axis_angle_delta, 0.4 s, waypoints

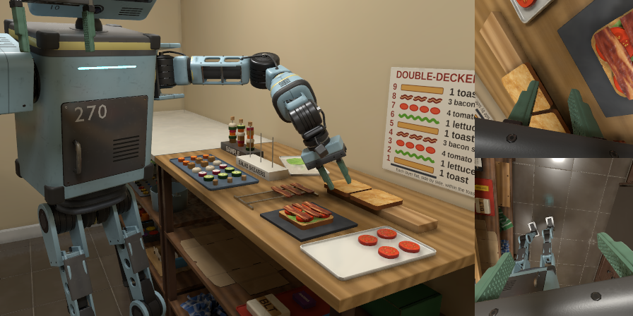R 359 -240 467, 0 0 -100, 0 -100 0, 110. L 600 393 104, 34 36 -87, -83 -33 -46, 40. Base. Camera 1132 -589 457, -66 71 -25, 73 68 0

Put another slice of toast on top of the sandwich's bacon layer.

right position: 0.0 0.0 0.0
left position: 1.9 3.8 -0.6; rotation: 0.26 -0.53 0.81 25.1
